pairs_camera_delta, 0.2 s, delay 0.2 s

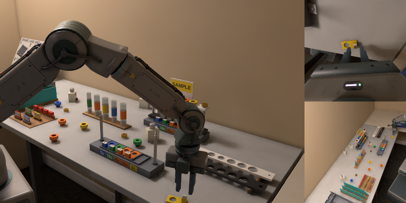R 95 253 868, -1 94 34, 93 13 -33, 27. Base. Camera 582, 2 -94 -33

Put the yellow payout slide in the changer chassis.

position x=+0 y=+23 z=+10 rotation rx=+0.0 ry=-0.2 rz=+0.0
